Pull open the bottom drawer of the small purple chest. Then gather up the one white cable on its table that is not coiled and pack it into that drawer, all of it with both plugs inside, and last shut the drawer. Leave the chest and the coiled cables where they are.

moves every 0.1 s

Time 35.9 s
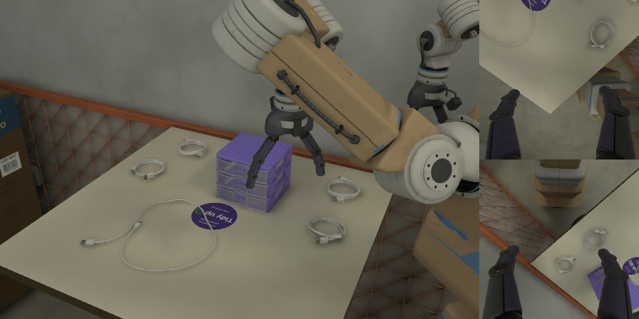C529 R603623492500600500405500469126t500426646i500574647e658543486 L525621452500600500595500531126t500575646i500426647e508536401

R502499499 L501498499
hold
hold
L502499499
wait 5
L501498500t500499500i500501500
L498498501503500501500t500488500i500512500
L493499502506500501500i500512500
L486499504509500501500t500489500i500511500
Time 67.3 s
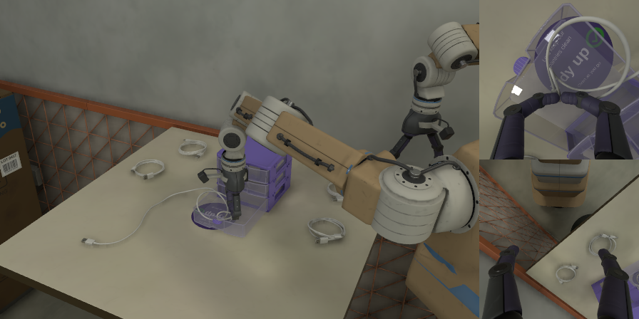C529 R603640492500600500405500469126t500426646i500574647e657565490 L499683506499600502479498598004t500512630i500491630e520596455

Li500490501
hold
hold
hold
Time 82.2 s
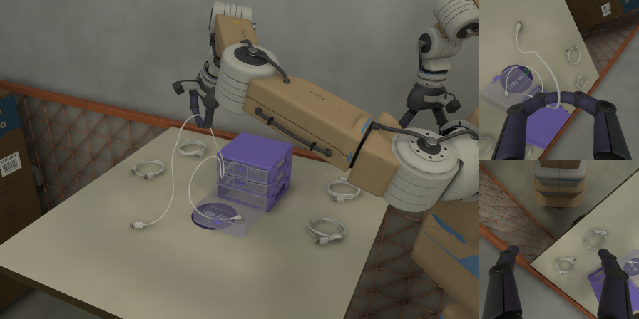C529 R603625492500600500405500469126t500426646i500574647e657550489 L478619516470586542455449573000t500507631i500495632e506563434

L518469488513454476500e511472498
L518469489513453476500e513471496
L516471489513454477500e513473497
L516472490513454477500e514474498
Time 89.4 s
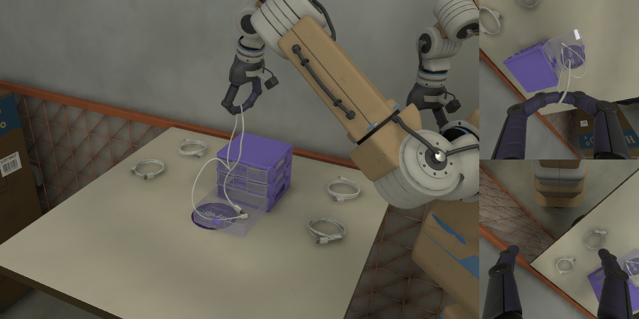C529 R603625492500600500405500469126t500426646i500574647e656550489 L503612508488597523427507432000t500507631i500495632e521542437

hold
hold
hold
L502499499500501501500
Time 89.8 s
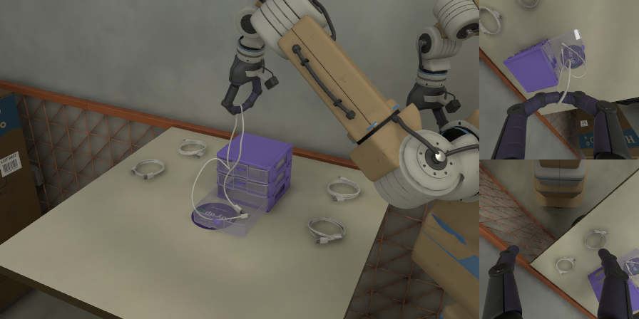C529 R603625492500600500405500469126t500426646i500574647e656550489 L503612508488597523427507432000t500507631i500495632e521542437

L502501498499504501500
L504504497497508501500
L505510497495514502500e501508508
L507515497494521502500e500510510
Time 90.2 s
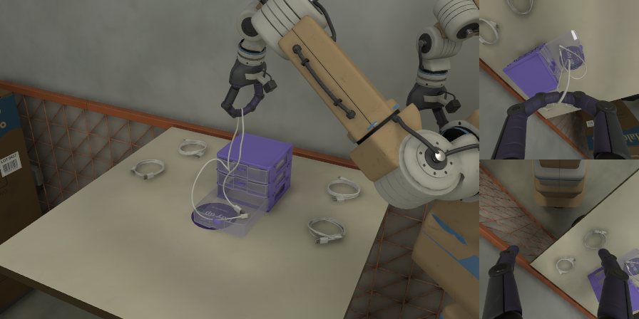C529 R603625492500600500405500469126t500426646i500574647e656550489 L504614507489597521421504439000t500507631i500495632e521543438

L508518495493526502500e499512510
L509520495492529502500
L508522495493530502500
L506522495494531502500e499513510
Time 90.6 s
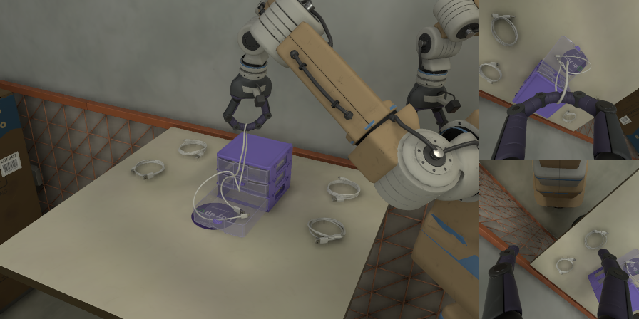C529 R603625492500600500405500469126t500426646i500574647e656550489 L507624506493599513402496481000t500507631i500495632e521547441

L504523494494531502500t500495497e497517510
L503523495494531501500i500508495e498518510
L502522496495531501500i500509495e499517510
L501522496496530501500e499516509
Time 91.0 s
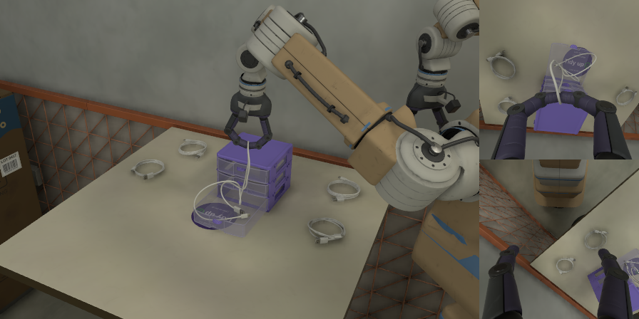C529 R603625492500600500405500469126t500426646i500574647e656550489 L508633504496600508403494522000t500507631i500495632e520554445

L501522495496529500500e499517509
L500522494496528500500e499520510
L499520495497525499500
L499517496497521499500
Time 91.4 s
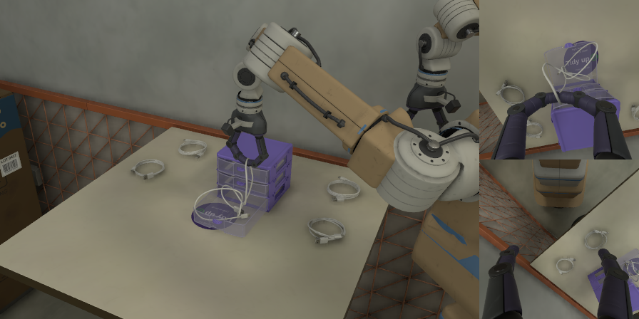C529 R603625492500600500405500469126t500426646i500574647e657550489 L508644502498600502421497561000t500507631i500496632e519561447

L501512496498515500500
L502507497499510500500
L501503497
L501499498500501500500
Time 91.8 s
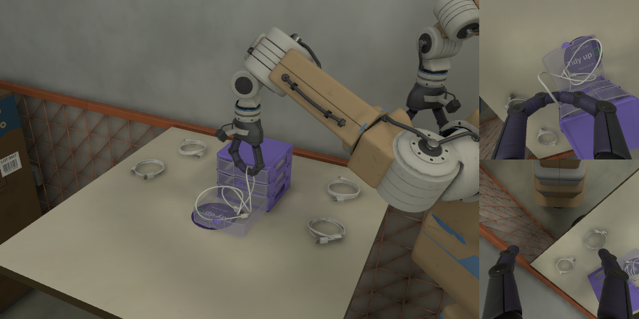C529 R603625492500600500405500469126t500426646i500574647e657550489 L507649501499600500435500576000t500507631i500496632e519563449

L501498499
hold
hold
hold
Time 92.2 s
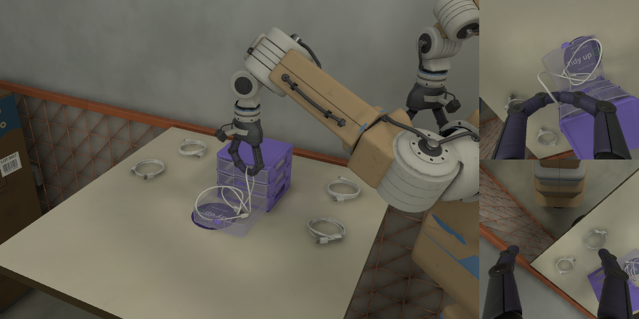C529 R603625492500600500405500469126t500426646i500574647e656550489 L507649501500600500436500576000t500507631i500496632e519563449

hold
hold
hold
hold
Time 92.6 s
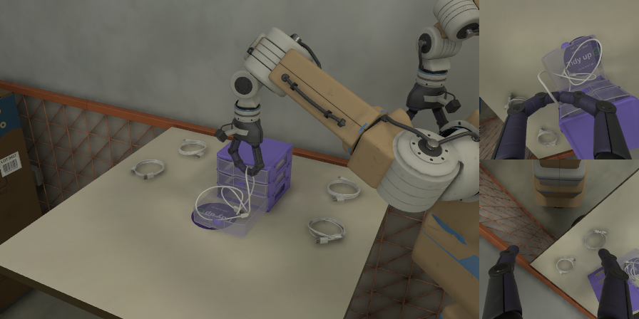C529 R603625492500600500405500469126t500426646i500574647e656550489 L507649501500600500435500576000t500507631i500496632e519563449

hold
hold
hold
hold
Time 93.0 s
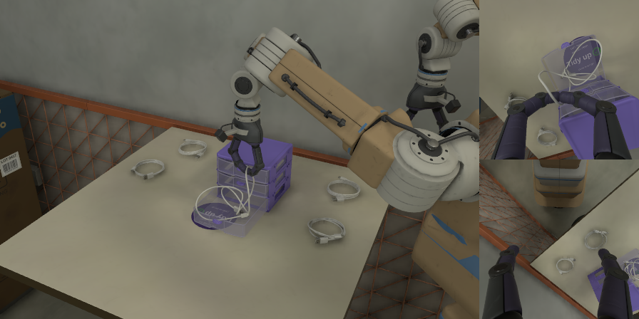C529 R603625492500600500405500469126t500426646i500574647e656550489 L507649501500600500435500576000t500507631i500496632e519563449

hold
hold
hold
hold
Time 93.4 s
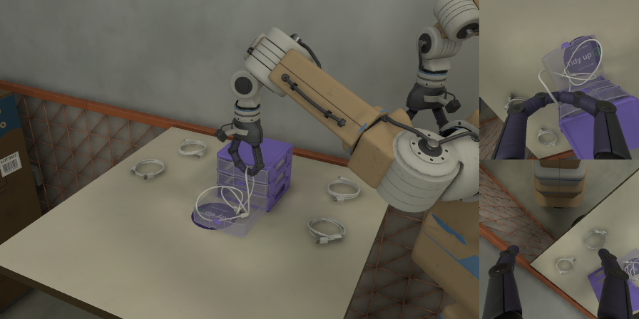C529 R603625492500600500405500469126t500426646i500574647e656550489 L507649501500600500435500576000t500507631i500496632e519563449

hold
hold
hold
hold
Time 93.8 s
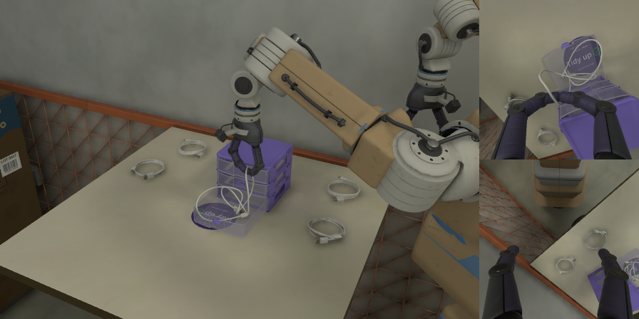C529 R603625492500600500405500469126t500426646i500574647e656550489 L507649501500600500435500576000t500507631i500496632e519563449

hold
hold
hold
hold
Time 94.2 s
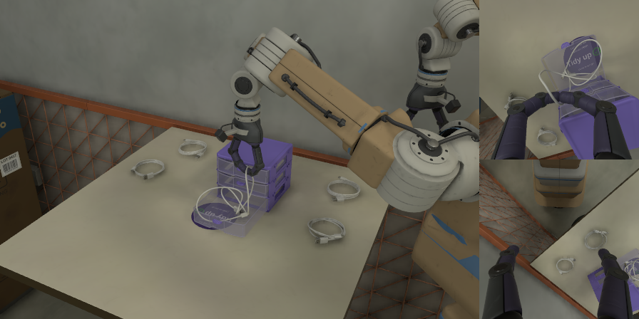C529 R603625492500600500405500469126t500426646i500574647e656550489 L507649501500600500435500576000t500507631i500496632e519563449

hold
hold
hold
hold
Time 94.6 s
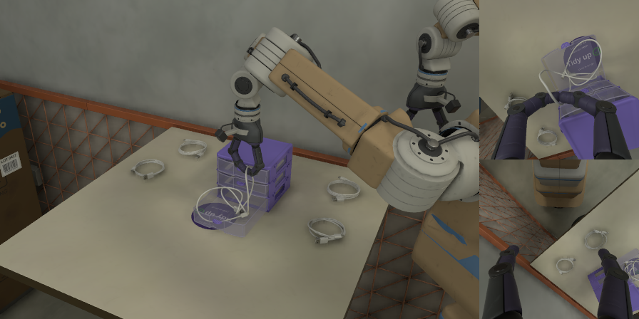C529 R603625492500600500405500469126t500426646i500574647e656550489 L507649501500600500435500576000t500507631i500496632e519563449

hold
hold
hold
hold
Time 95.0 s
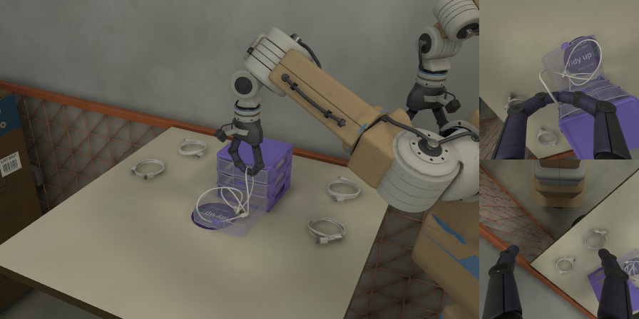C529 R603625492500600500405500469126t500426646i500574647e656550489 L507649501500600500435500576000t500507631i500496632e519563449

hold
hold
hold
hold
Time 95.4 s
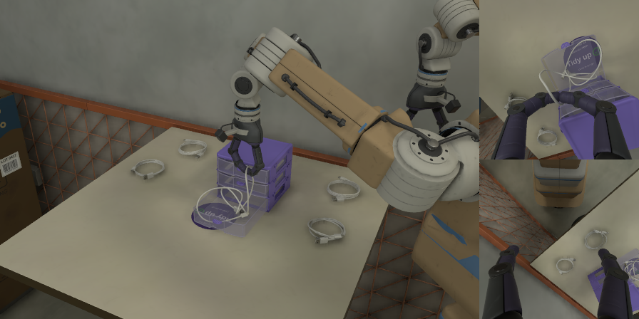C529 R603625492500600500405500469126t500426646i500574647e656550489 L507649501500600500435500576000t500507631i500496632e519563449

hold
hold
hold
hold
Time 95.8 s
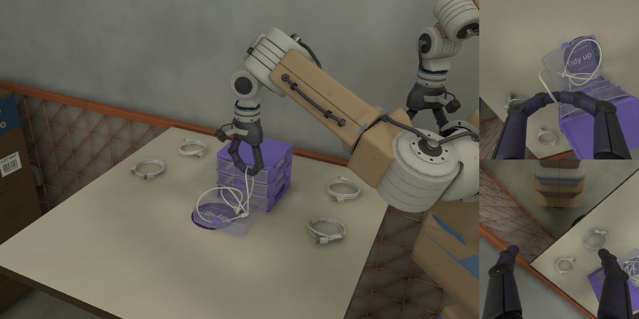C529 R603625492500600500405500469126t500426646i500574647e656550489 L507649501500600500435500576000t500507631i500496632e519563449

hold
hold
hold
hold
